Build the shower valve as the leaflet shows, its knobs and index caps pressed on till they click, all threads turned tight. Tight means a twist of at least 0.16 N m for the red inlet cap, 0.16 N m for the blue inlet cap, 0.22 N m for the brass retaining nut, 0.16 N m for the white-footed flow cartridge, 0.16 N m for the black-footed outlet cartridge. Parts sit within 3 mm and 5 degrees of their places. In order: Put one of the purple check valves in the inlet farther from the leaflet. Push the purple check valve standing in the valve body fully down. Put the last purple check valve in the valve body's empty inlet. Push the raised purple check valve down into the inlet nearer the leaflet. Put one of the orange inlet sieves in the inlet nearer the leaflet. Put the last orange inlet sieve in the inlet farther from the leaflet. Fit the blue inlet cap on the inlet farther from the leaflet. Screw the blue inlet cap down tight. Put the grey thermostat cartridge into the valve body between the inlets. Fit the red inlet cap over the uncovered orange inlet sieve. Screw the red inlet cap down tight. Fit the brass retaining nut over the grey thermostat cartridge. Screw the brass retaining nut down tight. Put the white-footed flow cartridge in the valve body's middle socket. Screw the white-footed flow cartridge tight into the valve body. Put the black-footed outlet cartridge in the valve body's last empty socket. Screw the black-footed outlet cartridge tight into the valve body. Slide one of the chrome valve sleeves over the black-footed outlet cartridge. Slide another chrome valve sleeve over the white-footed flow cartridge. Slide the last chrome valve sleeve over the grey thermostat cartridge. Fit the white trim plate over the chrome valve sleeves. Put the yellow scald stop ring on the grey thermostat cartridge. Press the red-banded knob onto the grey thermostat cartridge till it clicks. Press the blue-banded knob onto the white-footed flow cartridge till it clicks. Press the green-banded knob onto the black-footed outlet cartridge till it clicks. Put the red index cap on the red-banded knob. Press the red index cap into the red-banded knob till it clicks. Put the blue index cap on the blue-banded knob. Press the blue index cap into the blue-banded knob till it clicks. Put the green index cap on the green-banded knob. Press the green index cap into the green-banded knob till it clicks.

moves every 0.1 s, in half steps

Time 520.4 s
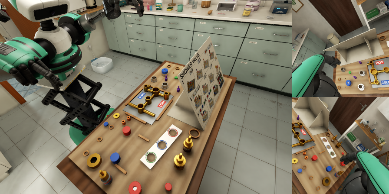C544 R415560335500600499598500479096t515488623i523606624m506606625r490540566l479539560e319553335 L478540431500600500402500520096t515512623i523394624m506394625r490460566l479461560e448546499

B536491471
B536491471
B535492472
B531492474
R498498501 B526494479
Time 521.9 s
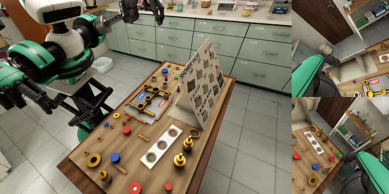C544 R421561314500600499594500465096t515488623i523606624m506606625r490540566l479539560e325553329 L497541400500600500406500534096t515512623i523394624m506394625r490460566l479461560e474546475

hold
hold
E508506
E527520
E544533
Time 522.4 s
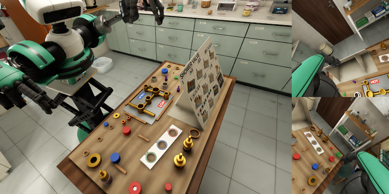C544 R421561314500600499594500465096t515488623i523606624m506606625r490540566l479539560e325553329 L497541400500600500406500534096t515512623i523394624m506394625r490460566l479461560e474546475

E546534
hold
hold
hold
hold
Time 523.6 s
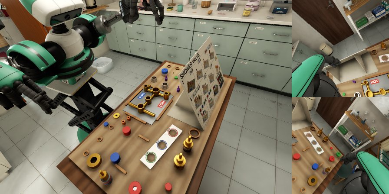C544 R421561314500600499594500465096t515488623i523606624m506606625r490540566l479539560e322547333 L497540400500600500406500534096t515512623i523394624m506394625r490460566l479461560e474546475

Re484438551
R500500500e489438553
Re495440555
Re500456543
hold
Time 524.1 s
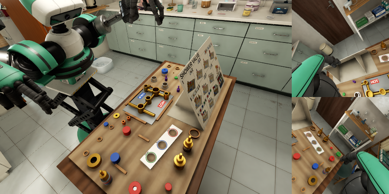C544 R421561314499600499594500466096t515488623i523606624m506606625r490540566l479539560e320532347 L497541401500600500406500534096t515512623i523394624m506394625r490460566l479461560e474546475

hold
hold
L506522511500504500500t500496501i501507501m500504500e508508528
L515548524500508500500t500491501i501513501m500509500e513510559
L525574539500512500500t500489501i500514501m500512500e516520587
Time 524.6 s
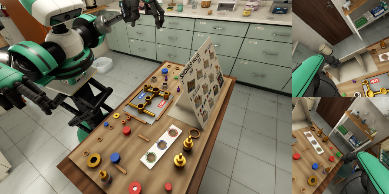C544 R421561314500600499594500466096t515488623i523606624m506606625r490540566l479539560e320532347 L498544402500600501407500536096t515510624i524399625m506396625r490460566l479461560e476547481

L529590546500516500500t500487500i500512500m500512500e513534595
L530602550500518500500t500488500i500511500m500512500e511554591
L533604550500520500500t500487500i500511500m500512500
L533602550500520500500t500486500i500511500m500512500
L533604550501518502500t500488500i500512500m500512500
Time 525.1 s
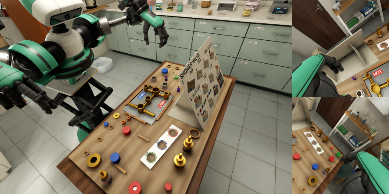C544 R421561314500600499594500466096t515488623i523606624m506606625r490540566l479539560e320532347 L507572416501600501414500552054t515488624i524421626m506417625r490460566l479461560e478562504

L531604551499518503500t500490500i500510500m500512500
L531604551500518500500t500491500i500506500m500507500
L531604551500518500500t500498500i500503500m500505500
L532604549500518500500t500497500m500503500
L532604549500518500500i500502499
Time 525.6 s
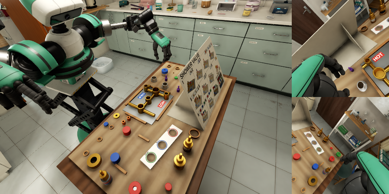C544 R421561314500600499594500466096t515488623i523606624m506606625r490540566l479539560e320532347 L515600429500600501424499565032t515478624i524431626m506430625r490460566l479461560e472577522

L530604550500518500500t500491498i499505499m500505499r500500498l500499498
L529600548500518500500t500498500i500501500m500501500r500500499l501500500
L527594542500516500500i500498500
L520576530500510500500t500503501r500500501l500500501
L513556520500506500500
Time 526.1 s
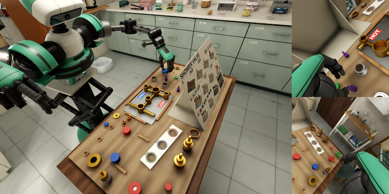C544 R421561314500600499594500466096t515488623i523606624m506606625r490540566l479539560e320532347 L522626440500600501435499576028t515474624i524432625m506432625r490460566l479461559e465585531

L506528511t500501500
hold
hold
hold
L499500498
hold
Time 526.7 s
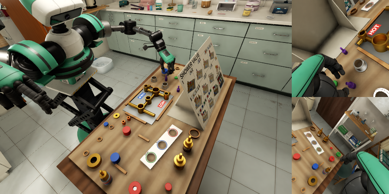C544 R421561314500600499594500466096t515488623i523606624m506606625r490540566l479539560e320532347 L523629442500600501436499577029t515475624i524431625m506432625r490460566l478461560e464586532

L500516500
L501544502
L501560502498502501500
L500552500
L502532499499500498500e500504500
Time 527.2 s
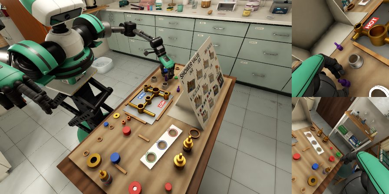C544 R421561314500600499594500466096t515488623i523606624m506606625r490540566l479539560e320532347 L523640442499600500436499577029t515475624i524431625m506432625r490460566l478461560e463589532

L500514500
hold
hold
hold
Lt500495500i500503500m500505500
hold
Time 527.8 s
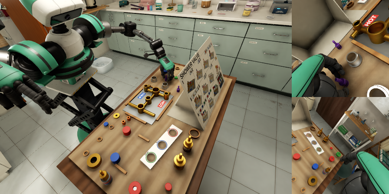C544 R421561314500600499594500466096t515488623i523606624m506606625r490540566l479539560e320532347 L523642442500600500436500577027t515474624i524432625m506433625r490460566l478461560e463589532

Lt500495500i500503501m500505500
Lt500496500i500503500m500505500
Lt500496500i500504500m500505500
Lt500496500i500505500m500505500
Lt500496500i500504500m501505500
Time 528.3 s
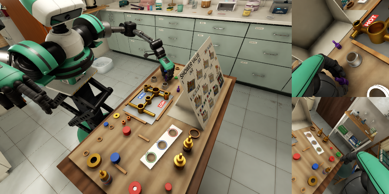C544 R421561314500600499594500466096t515488623i523606624m506606625r490540566l479539560e320532347 L523642442500600500436500577014t515468625i524437625m506440626r490460566l478461560e463589532

Lt500501500i500505500m501500500
Li500505500
Li500503500
Lt500491498i500501499m499505498r500500499
Lt501486497i499502499m499507498r500500497l501500497
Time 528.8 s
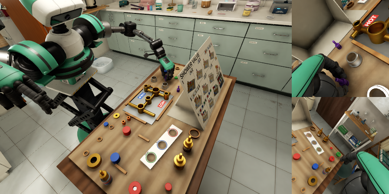C544 R421561314500600499594500466096t515488623i523606624m506606625r490540566l479539560e320532347 L523641442500600500436500577013t515469625i524441626m507441626r490460566l478461560e463589532

L495488496500502500500t501489497i499501499m500505498
L485470488500508500500t501490497i499504499m500506498r500500497
L463454472500512500500t500489497i499505498m500507497r500500497l501500498
L436446455500516500500i499506498r500500497l500500498
L417442440500518500500t500488497r500500497l500500498
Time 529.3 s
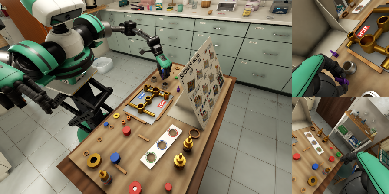C544 R421561314500600499594500466096t515488623i523606624m506606625r490540566l479539560e320532347 L516633436500600500442500582011t516467625i524441625m507442626r490460561l479461555e464587532

L409446433501518502500t500487496m499508497r500500497l500500498
L408458431501518502500t501485495i499506498m499508496l500499498
L409474434500518500500t501484495i499507498m499509496r500499497l500499498e523498466
L428496448500516500500l500499498
L454520468
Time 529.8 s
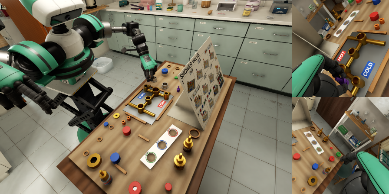C544 R421561314500600499594500466096t515488623i523606624m506606625r490540566l479539560e320532347 L493625419501600501456500590010t516466625i524441625m506442626r491459557l479460552e469587524

L478526484499504503500r499499499l500499499
L494516497
hold
L500500500t500484495i498508497r500498499
hold
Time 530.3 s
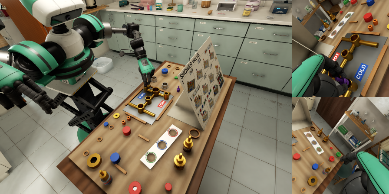C544 R421561314500600499594500466096t515488623i523606624m506606625r490540566l479539560e320532347 L490628417500600500458499591010t516466625i524441625m506442626r490458556l478459551e469589523

L499502503496500497500
L498506505492500493500
L498508505492500493500
L497512504494500497500
L501514502
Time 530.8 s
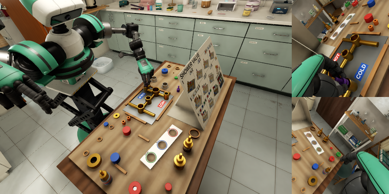C544 R421561314500600499594500466096t515488623i523606624m506606625r490540566l479539560e320532347 L490630418503600495458506591010t515466625i523441625m506442626r490457556l478459551e467590526

L500514500
L500512500
hold
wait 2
L500500500
hold
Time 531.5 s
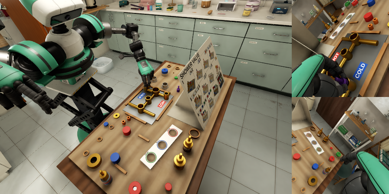C544 R421561314500600499594500466096t515488623i523606624m506606625r490540566l479539560e320532347 L490632418504600495458506591010t515466625i523441625m506442626r490457556l478459551e467590526

hold
hold
L500500500
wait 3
L500502500t500489496i499505498m500506497
L500504500t500497499i500501499m500502499
Lt500501500i500499500m500499500
L500504500500498500500t500501500i500499500m500498500
Lt500502500i500498500m500498500
L500498500t500502500i500497500m500498500
L500482500t500506500i500494500m500493500r500501502l500501502
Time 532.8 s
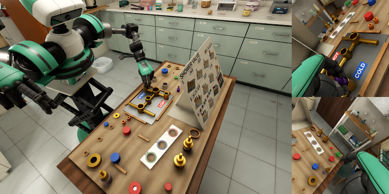C544 R421561314500600499594500466096t515488623i523606624m506606625r490540566l479539560e320532347 L490632418503600495457506590015t515469625i523439625m506440625r490457556l478459551e467591526

L500466500500502500500t500504500m500493500r500502504
L498454501i500497500m500495500r500503505l501502505
L499452503503502501500m500499500r500501506l501501503
L501462511504502503500
L501478520506500503500r500500504l500500502
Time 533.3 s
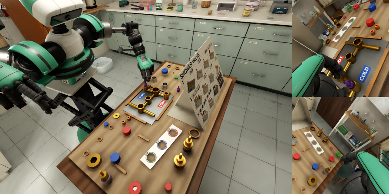C544 R421561314500600499594500466096t515488623i523606624m506606625r490540566l479539560e320532347 L490623418503600496458505591025t515473625i523434625m506433625r490460562l479461556e468587526

L500492522507500505500
L500500518505500504500r500500502
L501502511504500503500r500500501l500500502
Lt500499500
L500500500500500500500
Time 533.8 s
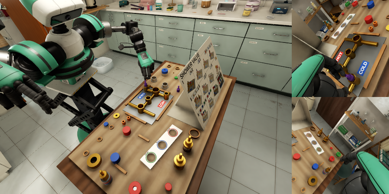C544 R421561314500600499594500466096t515488623i523606624m506606625r490540566l479539560e320532347 L490621423500600500458500591025t515473625i523434625m506434625r490460566l478461558e467586527

Ll501500501
hold
L500500500
L500504500
L501508502
L501512502
L501512502
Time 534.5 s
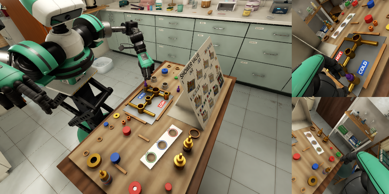C544 R421561314500600499594500466096t515488623i523606624m506606625r490540566l479539560e320532347 L490622423500600500458500591024t515472625i523434625m506434625r490460566l479461559e467586528

L501516502
L498518501
L498520501i501497502
L500522500i501495502
L498524501
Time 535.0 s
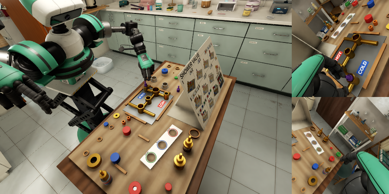C544 R421561314500600499594500466096t515488623i523606624m506606625r490540566l479539560e320532347 L490624422501600499458501591021t515472625i523439624m506434625r490460566l479461559e467587528

L499528503i502492503
L499530503i502492503
L499532503i502491503
L498528501
L496526502
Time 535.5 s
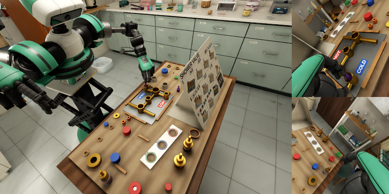C544 R421561314500600499594500466096t515488623i523606624m506606625r490540566l479539560e320532347 L490627422501600498458502591024t515472625i524433626m506434625r490460566l479461559e466588528

L496526502
L496528502
L498528501
L498528501i500496501
L497532504
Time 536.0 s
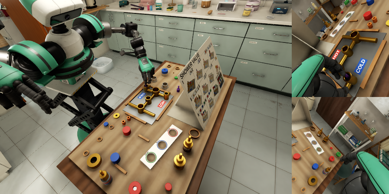C544 R421560314500600499594500466096t515488623i523606624m506606625r490540566l479539560e320532347 L490629422501600498458502591024t515472625i524434626m506434625r490460566l479461559e466589528

L497536504i501495501
L502500499501500502500
L503500501
Li500498500
L499500498502500499500i499503499
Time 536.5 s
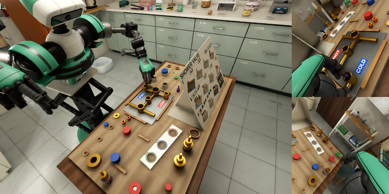C544 R421561314500600499594500466096t515488623i523606624m506606625r490540566l479539560e320532347 L491630422500600497458503591026t515472625i524430626m506434625r490460566l479461559e466589529

Li499504499
hold
L509494500t500503500i500499500m501498500
L527482495
L552476491m500498500
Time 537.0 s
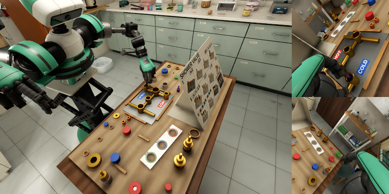C544 R421560314500600499594500466096t515488623i523606624m506606625r490540566l479539560e320532347 L493628421501600498458503591028t515474625i524432626m507432625r490460566l479461559e467589527

L586482482503500501500
L610492477
L622500475503500501500
L623506476e530496432
L617510477502500499500e527494427
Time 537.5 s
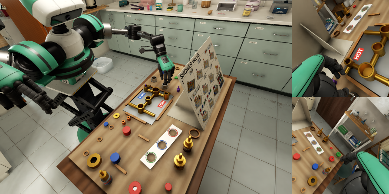C544 R421561314500600499594500466096t515488623i523606624m506606625r490540566l479539560e320532347 L521626416500600500458500591029t515475625i524431626m506431625r490460566l479461559e474589513

L603514480e521496428
L578518486
L550518492
L523512497
hold
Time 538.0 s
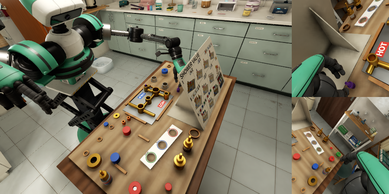C544 R421561314500600499594500466096t515488623i523606624m506606625r490540566l479539560e320532347 L538630413500600500458500591029t515475625i524431626m506431625r490460566l479461559e477588500

L500500500502498499500
hold
L500500500500500500500
hold
hold
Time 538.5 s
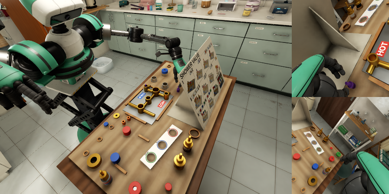C544 R421561314500600499594500466096t515488623i523606624m506606625r490540566l479539560e320532347 L539630413500600501458499591029t515475625i524431626m506431625r490460566l479461559e477588499

L500528500
L500554500
L500558500
L500540500
L498522501
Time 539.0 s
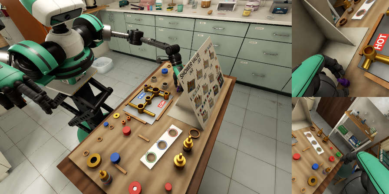C544 R421561314500600499594500466096t515488623i523606624m506606625r490540566l479539560e320532347 L539640413500600501458499591029t515475625i524431626m506431625r490460566l479461559e476593499

hold
L500500500
hold
Lt500496500i500504500m500503500
Lt500493500i500506500m500505500
Li500506500m500505500
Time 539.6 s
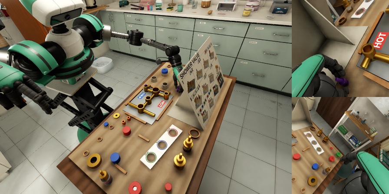C544 R421561314500600499594500466096t515488623i523606624m506606625r490540566l479539560e320532347 L539641413500600501458499591026t515474625i524433626m506433625r490460566l479461559e476593499

Lt500494500i500506500m500505500
Lt500495500i500506500m500505500
Lt500495500i500506500m500505500
Lt500500499i500502500m500505500
Lt501495499i499504499m500502499
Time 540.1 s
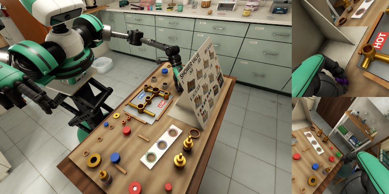C544 R421561314500600499594500466096t515488623i523606624m506606625r490540566l479539560e320532347 L539641413500600501458500591012t515468625i524441626m506440626r490460566l479461559e476593499

Lt501489497i499506498m500503498r500500499l500500499
Lt502483495i499508497m500505497r500500497l500500497
L497496499t501486496i499507498m500504498
L493478495500502500500m500505498r500500497l501500497
L482456487500504500500i498507498r500500497l501499498
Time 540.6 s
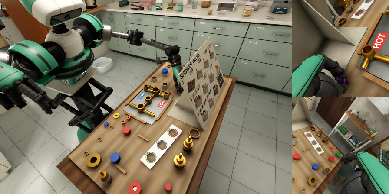C544 R421561314500600499594500466096t515488623i523606624m506606625r490540566l479539560e320532347 L538640412500600501458499591010t514466625i525442626m506440625r490460563l479461556e476593499

L459436469t502487496i498507497m500506497l501499498
L436430455r500500497l500500498e507472501
L424438445500498500500l500500498e507474496
L428456448t503485495i498508497m499507497r500499497l500500498
L447494462500498500500t503483494i498509497l500499498
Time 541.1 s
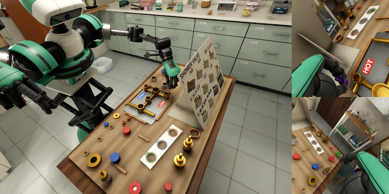C544 R421561314500600499594500466096t515488623i523606624m506606625r490540566l479539560e320532347 L522624401500600501458500591010t514466625i524442626m506440625r491460559l479460553e478587498

L472522481
L490524494r499499498l500499499
L497510499
hold
hold
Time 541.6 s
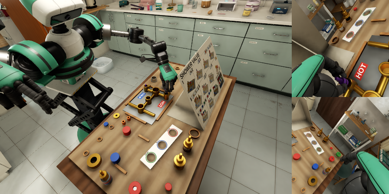C544 R421561314500600499594500466096t515488623i523606624m506606625r490540566l479539560e320532347 L519628398500600500458500591009t515465624i524441626m506440625r490458556l478459551e477589498

L500510500t503485495r500498499l500499499
L501520502
L501524502
L501518502
L498512501501500502500
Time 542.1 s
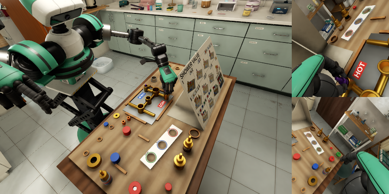C544 R421560314500600499594500466096t515488623i523606624m506606625r490540566l479539560e320532347 L519631398501600500458500591009t515465624i524441626m506440625r490457556l478458551e477591498

hold
hold
L501508502
L500500500500500500500
hold
hold
